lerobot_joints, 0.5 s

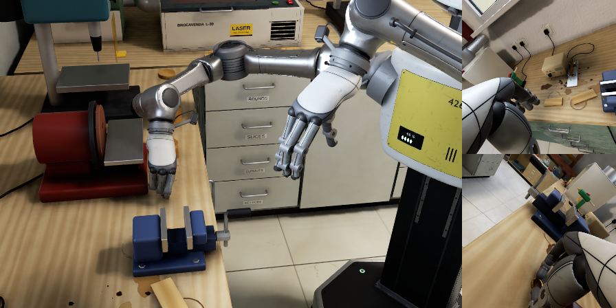R joints 29 78 -29 86 -69 55 124, 606 -425 854, 15 -1 -99, 58 81 8, 6, tips 17 34 122, 19 65 123, 7 47 79, -11 43 70. L joints 110 41 -63 85 -101 96 -114, 599 -19 1171, 0 0 -100, -100 0 0, 104, tips 9 10 133, 25 -112 135, 6 -113 135, -11 -113 131. Torso joints 604. Camera 1200 404 1645, -59 -59 -55, -71 70 1
{"right_j1.pos": 28.8, "right_j2.pos": 78.4, "right_j3.pos": -29.4, "right_j4.pos": 85.8, "right_j5.pos": -69.4, "right_j6.pos": 55.0, "right_j7.pos": 123.5, "right_grip.pos": 6, "right_thumb_x.pos": 16.9, "right_thumb_y.pos": 33.6, "right_thumb_z.pos": 121.9, "right_index_x.pos": 18.6, "right_index_y.pos": 64.8, "right_index_z.pos": 123.5, "right_middle_x.pos": 7.2, "right_middle_y.pos": 46.9, "right_middle_z.pos": 78.5, "right_ring_x.pos": -10.9, "right_ring_y.pos": 43.3, "right_ring_z.pos": 69.7, "left_j1.pos": 110.5, "left_j2.pos": 41.2, "left_j3.pos": -62.6, "left_j4.pos": 84.9, "left_j5.pos": -100.8, "left_j6.pos": 96.3, "left_j7.pos": -113.8, "left_grip.pos": 100, "left_thumb_x.pos": 8.8, "left_thumb_y.pos": 9.9, "left_thumb_z.pos": 133.1, "left_index_x.pos": 24.9, "left_index_y.pos": -112.5, "left_index_z.pos": 134.8, "left_middle_x.pos": 6.5, "left_middle_y.pos": -112.5, "left_middle_z.pos": 135.3, "left_ring_x.pos": -11.4, "left_ring_y.pos": -113.2, "left_ring_z.pos": 131.3, "t1.pos": 603.7}

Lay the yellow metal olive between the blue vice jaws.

{"right_j1.pos": 29.3, "right_j2.pos": 78.8, "right_j3.pos": -29.3, "right_j4.pos": 85.9, "right_j5.pos": -69.2, "right_j6.pos": 55.4, "right_j7.pos": 124.0, "right_grip.pos": 5, "right_thumb_x.pos": 16.8, "right_thumb_y.pos": 34.2, "right_thumb_z.pos": 121.5, "right_index_x.pos": 18.8, "right_index_y.pos": 64.2, "right_index_z.pos": 123.9, "right_middle_x.pos": 7.1, "right_middle_y.pos": 46.5, "right_middle_z.pos": 79.1, "right_ring_x.pos": -10.9, "right_ring_y.pos": 43.3, "right_ring_z.pos": 69.6, "left_j1.pos": 110.5, "left_j2.pos": 41.3, "left_j3.pos": -62.6, "left_j4.pos": 85.0, "left_j5.pos": -100.8, "left_j6.pos": 96.3, "left_j7.pos": -113.7, "left_grip.pos": 100, "left_thumb_x.pos": 8.8, "left_thumb_y.pos": 9.9, "left_thumb_z.pos": 133.1, "left_index_x.pos": 24.9, "left_index_y.pos": -112.5, "left_index_z.pos": 134.8, "left_middle_x.pos": 6.5, "left_middle_y.pos": -112.5, "left_middle_z.pos": 135.3, "left_ring_x.pos": -11.4, "left_ring_y.pos": -113.2, "left_ring_z.pos": 131.3, "t1.pos": 603.8}
